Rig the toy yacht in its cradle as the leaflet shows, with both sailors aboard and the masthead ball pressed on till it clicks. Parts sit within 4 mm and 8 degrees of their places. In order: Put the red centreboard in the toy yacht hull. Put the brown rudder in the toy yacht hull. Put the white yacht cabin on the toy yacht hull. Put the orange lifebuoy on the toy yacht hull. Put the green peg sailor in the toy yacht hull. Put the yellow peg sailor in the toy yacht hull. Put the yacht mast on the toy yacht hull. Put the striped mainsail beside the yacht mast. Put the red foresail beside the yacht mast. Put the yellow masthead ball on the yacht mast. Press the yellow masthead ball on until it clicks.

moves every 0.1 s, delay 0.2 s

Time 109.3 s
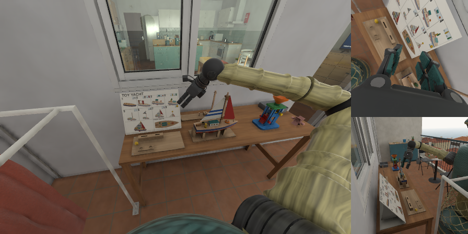C537 R509582395458581541558489581046e648550335

R455525491503517504500
R454525489504517504500
R455526489504517504500
R456527491503517504500e432477538
R456528491503517504500
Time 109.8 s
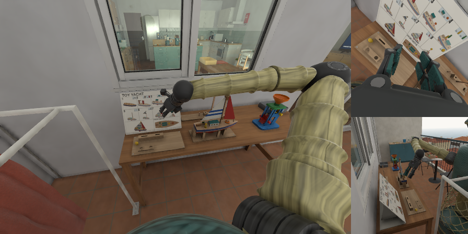C537 R485596390469575558581489557046e622531353

R456528491503517503500
R457528490504517503500
R458529491504517504500
R459531492503517504500
R460532492503517503500
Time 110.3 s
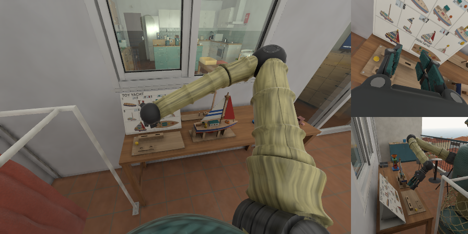C537 R459614385487569571597493524046e578525371

R462533491503517503500
R464535491503517503500
R470536493503514503500
R477534495502510502500
R487527497501506501500
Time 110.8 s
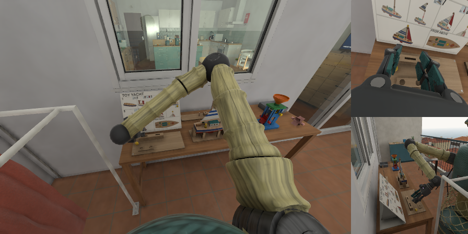C537 R441631381504565576600497496046e537535379

R494519499
R498509499
hold
hold
R500500500
